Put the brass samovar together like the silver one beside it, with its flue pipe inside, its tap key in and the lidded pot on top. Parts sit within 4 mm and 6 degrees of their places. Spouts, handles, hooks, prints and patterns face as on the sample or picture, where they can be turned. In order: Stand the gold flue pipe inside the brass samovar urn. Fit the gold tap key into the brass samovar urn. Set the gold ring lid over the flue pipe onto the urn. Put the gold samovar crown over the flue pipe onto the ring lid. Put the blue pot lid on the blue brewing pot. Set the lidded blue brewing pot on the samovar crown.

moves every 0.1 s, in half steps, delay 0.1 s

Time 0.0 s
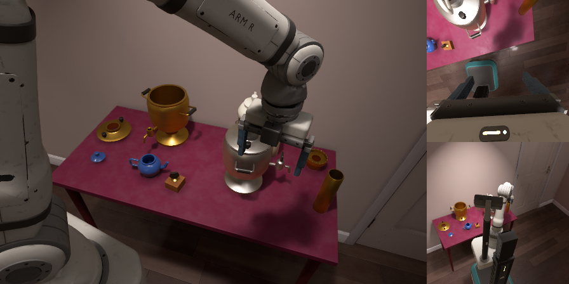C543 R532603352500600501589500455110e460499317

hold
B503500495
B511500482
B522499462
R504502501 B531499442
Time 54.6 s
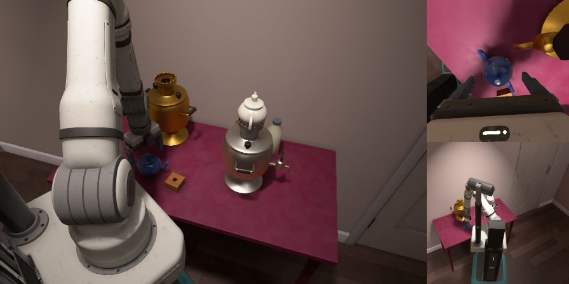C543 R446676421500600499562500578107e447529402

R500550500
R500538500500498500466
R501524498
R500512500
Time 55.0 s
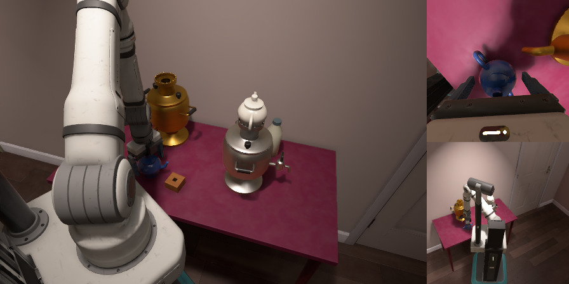C543 R446686421500600500560500580106e447536408

hold
hold
hold
hold
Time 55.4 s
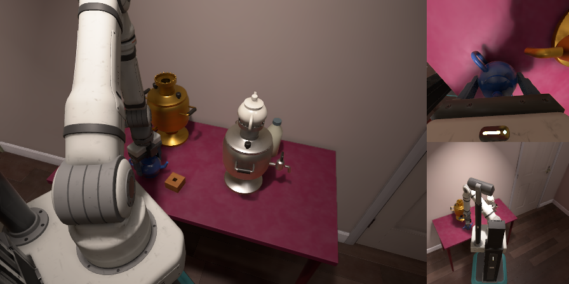C543 R446687421500600500560500580083e447536408

hold
R500486500500502500500
R500470500
R501442503500506500500
R501416504500508500500
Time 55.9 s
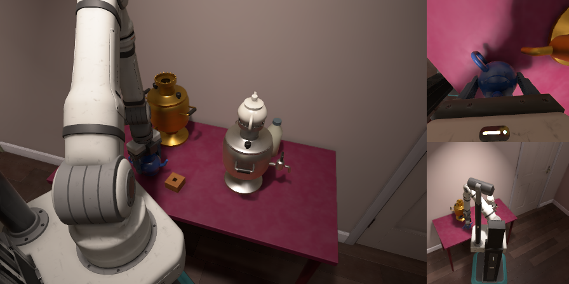C543 R446681421500600500562500579083e447531404

R501396509500512500500
R504388512500514500500
R507388522500514500500
R509392529500514500500
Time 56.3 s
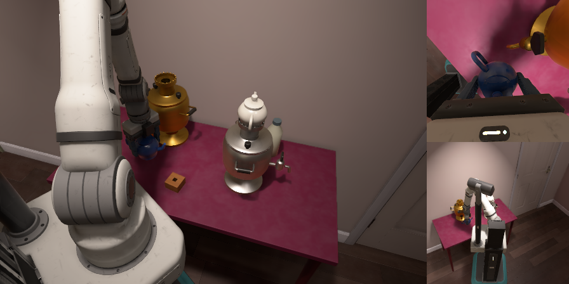C543 R447658424500600500569500573083e449515387

R509396539500514500500
R513398547500514500500
R515398552500514500500
R516400555500514500500
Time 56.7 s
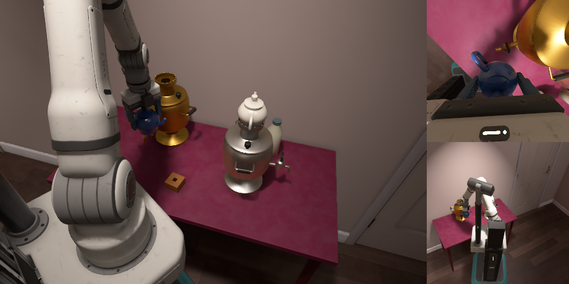C543 R449637433500600500576500565083e452507374

R516402557500514500500
R517404559500514500500
R519414564500514500500
R521430571500514500500
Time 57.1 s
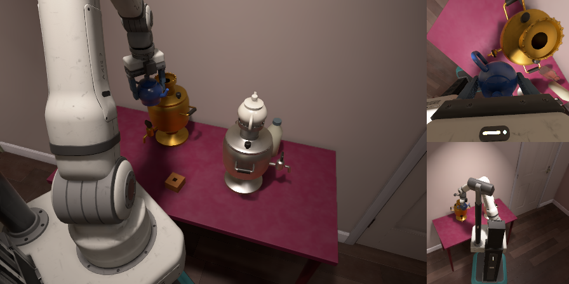C543 R452619443499600500581501558083e453504370

R523456583501514498500
R526478592501514498500
R526496588500512500500
R522508574502510501500
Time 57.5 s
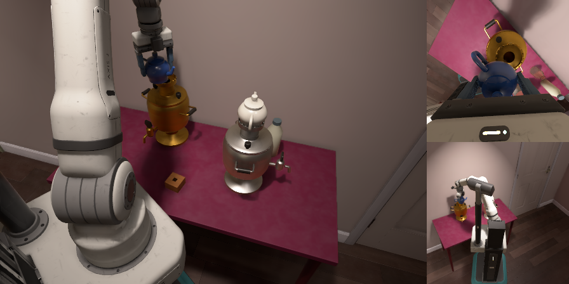C543 R457611461500600499587500550083e455508377

R513512547502506501500
R506512524
R504508508
hold
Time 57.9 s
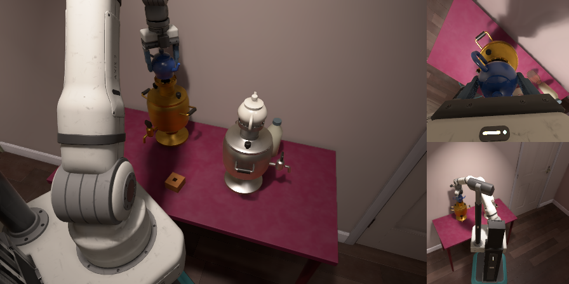C543 R459614470499600500588501547083e456514386

R500500500500502500500
hold
hold
hold
R500500500
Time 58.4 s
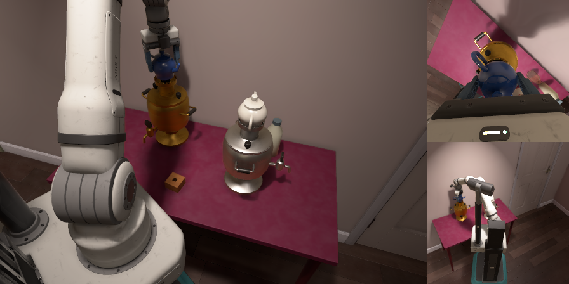C543 R460614470499600500589501546083e456515387

R500504500
R500508500500502500500
R499512497
R499514497
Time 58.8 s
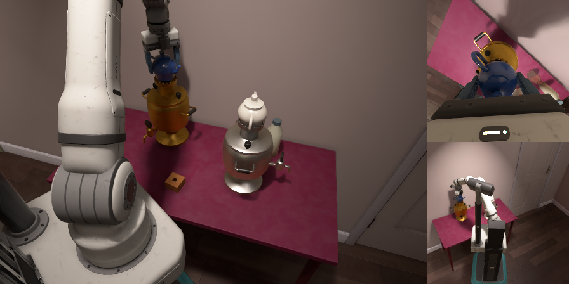C543 R460616470499600500589501545083e456515388

R501516498
R500514500
R500510500
R498506499
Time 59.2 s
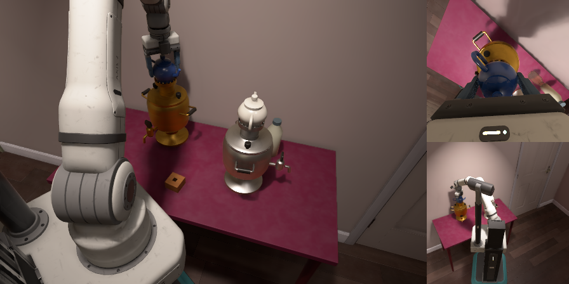C543 R460619470499600500589501545083e456516389

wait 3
R500502500500500500518
hold
R500500500
hold
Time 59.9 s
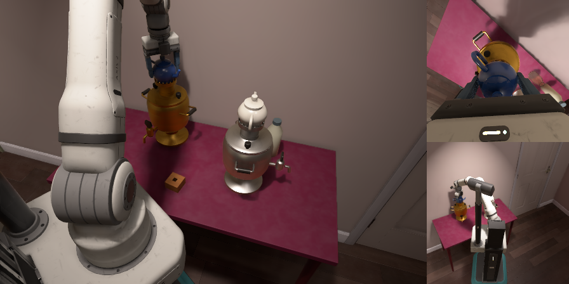C543 R459619470499600500589501545089e456516389

hold
hold
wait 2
R500490500
R500478500
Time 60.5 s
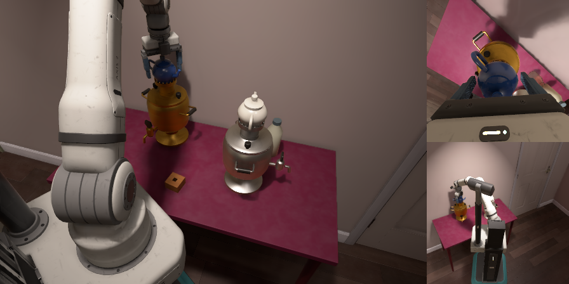C543 R459619470499600500589501545101e456516389

R500458500
R500442500
R499430496
R500428489
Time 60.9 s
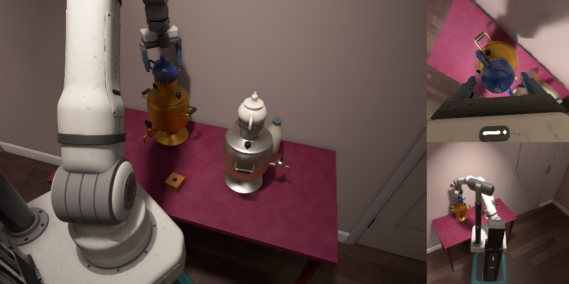C543 R459610470499600500589501545101e456513385

R497434473
R495446456
R491460431
R490472416
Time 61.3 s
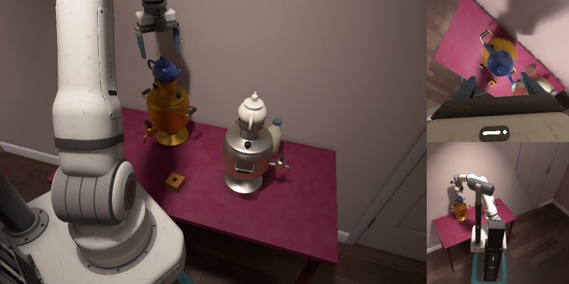C543 R459598465499600500589500545101e456508377

R489478411
R491482420
R493486442
R494492464
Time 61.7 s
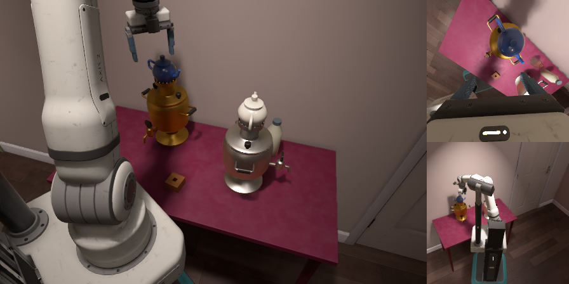C543 R457593447500600500589500545101e455501361

R497496484
hold
hold
R500500500
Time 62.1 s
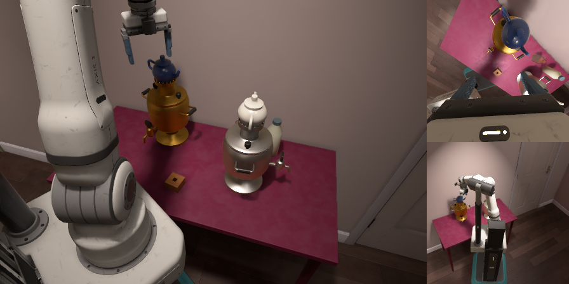C543 R456592442499600500589500545101e454499357

hold
hold
hold
hold
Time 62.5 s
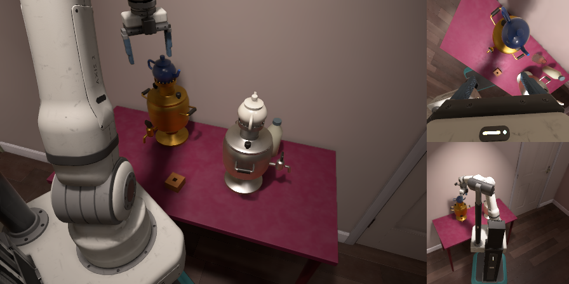C543 R456592442499600500589501545101e454499357

hold
hold
hold
hold
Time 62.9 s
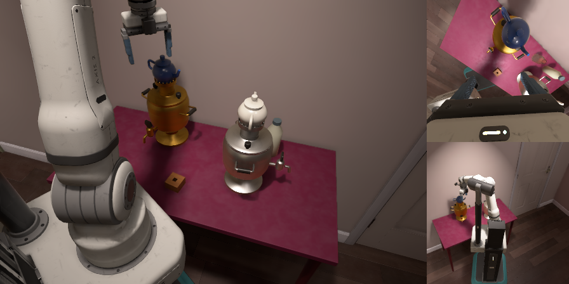C543 R456592442499600500589501545101e454499357

done
